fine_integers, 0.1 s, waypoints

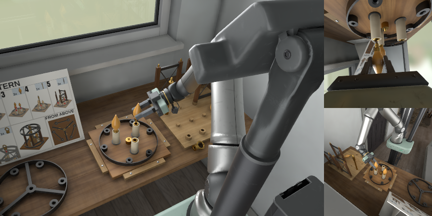R 548 -6 905, 16 89 -42, -98 17 0, 32. Camera -203 416 1719, 60 -44 -67, -51 -85 10
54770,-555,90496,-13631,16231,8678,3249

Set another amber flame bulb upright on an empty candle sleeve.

54711,-465,89792,-13679,16260,8633,2450
